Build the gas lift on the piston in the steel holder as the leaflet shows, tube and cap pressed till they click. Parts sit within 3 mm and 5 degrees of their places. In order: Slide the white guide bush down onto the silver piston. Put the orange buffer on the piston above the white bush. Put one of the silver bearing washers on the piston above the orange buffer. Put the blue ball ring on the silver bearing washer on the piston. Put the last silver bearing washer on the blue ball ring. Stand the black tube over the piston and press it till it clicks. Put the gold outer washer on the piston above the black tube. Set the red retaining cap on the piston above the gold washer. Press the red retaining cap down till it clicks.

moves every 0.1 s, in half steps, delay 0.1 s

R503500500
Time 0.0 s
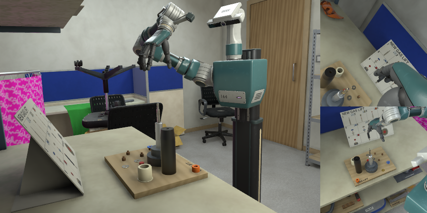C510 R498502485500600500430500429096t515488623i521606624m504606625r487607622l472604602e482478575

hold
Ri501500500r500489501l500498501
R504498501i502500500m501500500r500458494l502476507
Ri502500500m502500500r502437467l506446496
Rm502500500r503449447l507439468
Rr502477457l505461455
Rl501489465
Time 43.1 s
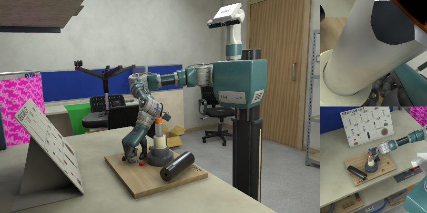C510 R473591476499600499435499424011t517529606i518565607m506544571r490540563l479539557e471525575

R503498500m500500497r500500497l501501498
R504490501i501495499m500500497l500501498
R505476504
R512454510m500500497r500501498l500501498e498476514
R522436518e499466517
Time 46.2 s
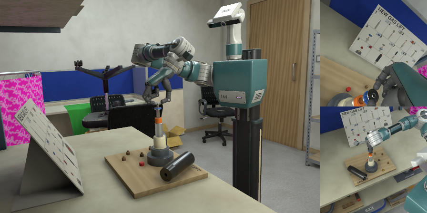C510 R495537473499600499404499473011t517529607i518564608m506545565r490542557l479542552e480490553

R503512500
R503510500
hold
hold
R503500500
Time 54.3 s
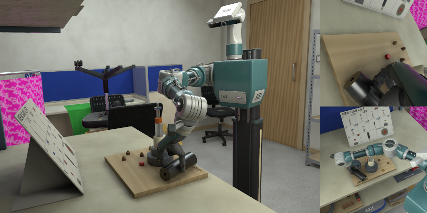C510 R507583443521598507417514554042t518516625i520573625m508573624r490540560l479539554e509520507

R502452501497500500500t504562464r500501498l500501499
R503426503493496499500
R502404504488490498500
R499392507474480497500t504562464r500501499l500501499e449434549
R498394512460470495500e430426575
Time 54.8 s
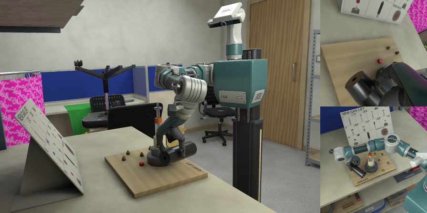C510 R507568443521598503415517550042t517516625i518573625m506573625r490541557l479540552e505512511

R497402516452464492500e425440591
R497410516450460492500r499501499l500501499e429464595
R498416514450460492500
R498422514450460492500
R496426515450460492500
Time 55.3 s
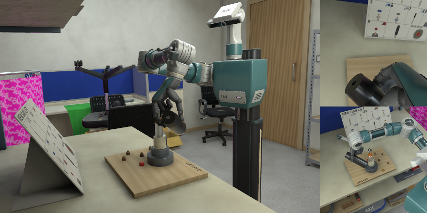C510 R506542445532590470407535508042t510516624i518572625m506573625r490542556l478542551e486499535

R496430515450462492500
R494432516450462492500t514563464i502468487r500501500
R495434519450462492500
R493434520450460492500i497470489m497468486
R491434524450460492500t520563464i489480493m496467484
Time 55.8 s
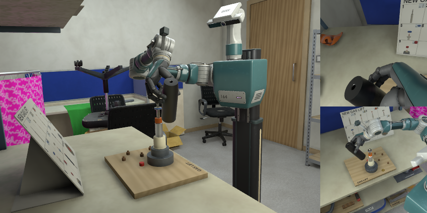C510 R505523449553567448416534457038t504517623i532566624m509574625r490543556l478542551e474507560

R489434529448462493500t526562465i490480493m494465483
R485438537448462493500t528561465i494476491
R479448550451462493500t526562464i494474490m497466483
R472462562454464493500
R471488567458470494500i496470488m499470486
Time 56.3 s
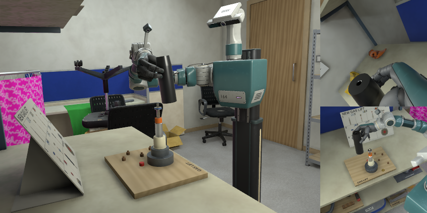C510 R502505458577537448441509420041t514515624i524571625m506572625r490543556l478542551e471522578

R473512561465474495500m501474488
R481522544477482496500
R490520528486488498500t500563463i498469487m498473487
R500510513
Rt498562464i498467487m500474487
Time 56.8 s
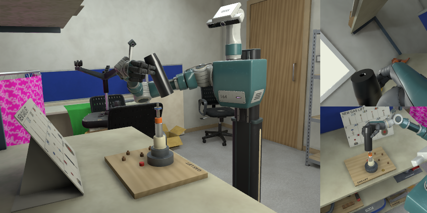C510 R495506473588520456458487410039t526517624i522572625m505570624r490543556l478542551e474539588

hold
hold
Rt499562464
hold
R506500499
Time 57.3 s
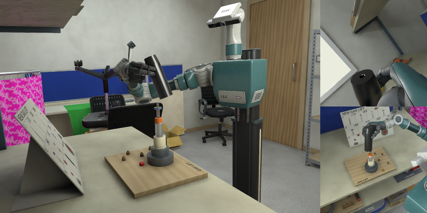C510 R495506473588520457459487410040t522517624i522572625m505571625r490543556l478542551e474540588

R507500498
Rt506562465i498468487m499470486
hold
hold
R506496499506500508500i499470489m493467485
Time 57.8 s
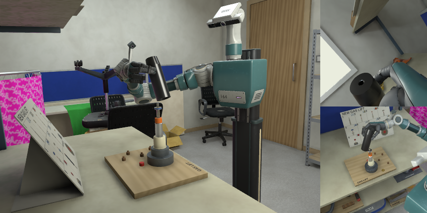C510 R495507473588520457459487410040t509517623i522571625m512573625r490543556l478542551e474540588

R507494501514500517500
R507492501519500524500t520561466i497472489m493466484
R506494499521500525500t523560466i493478492m494465483
R507500498521500525500t519560462i493478491m495459478
R508510499519500524500t512558463i495474489m497460479
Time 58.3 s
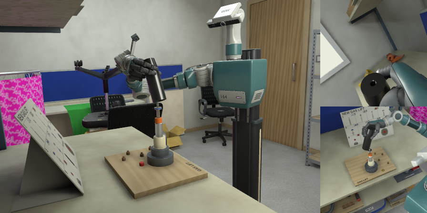C510 R496506473584538461461492408028t514525623i525563623m508572625r490543555l478542550e473532586

R506518499513500516500t505555465i496472488m500463481
R504522501t501554466i497472488m500466482e501500506
R503516500e501502508
Rt498554466i496476489m500469481
R504498501i495479491
